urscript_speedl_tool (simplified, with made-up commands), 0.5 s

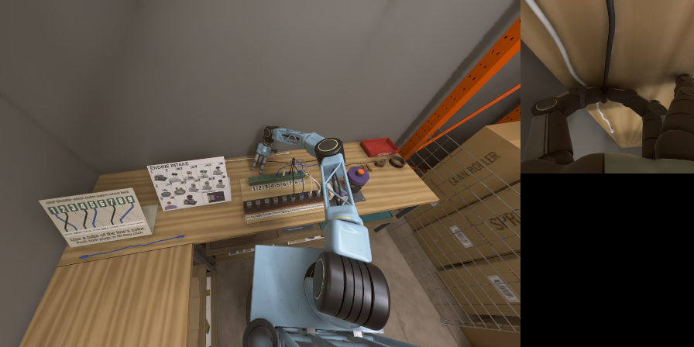R -21 994 875, -36 93 -4, -8 -7 -99, 6, tips 0 -20 158, 30 116 164, 0 9 161, -30 95 176. Base. Head 3 53. Camera 1002, 0 80 60, 100 0 0

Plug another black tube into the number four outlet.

speedl(in_tool([-0.023, 0.003, -0.062, 0.00, 0.00, 0.00]), a=5)
rq_move(255)
set_thumb([0.000, -0.011, 0.009])
set_index([0.000, -0.019, 0.012])
set_middle([0.000, 0.017, 0.017])
set_ring([0.000, -0.009, 0.004])
set_base([0.000, 0.000, 0.000])
set_head([0.00, 0.00])
